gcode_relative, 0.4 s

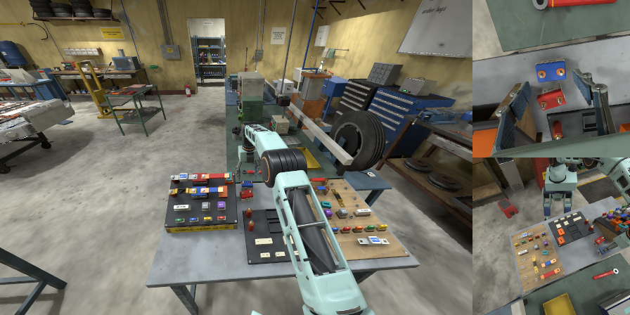R 616 350 98, -1 -1 -100, 52 -85 0, 82. Base. Camera 2 168 691, 75 30 -59, 37 -93 0

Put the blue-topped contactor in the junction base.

G91 G1 X2.1 Y4.5 Z-5.5 A0.2 B0.1 C0.8 S81.5
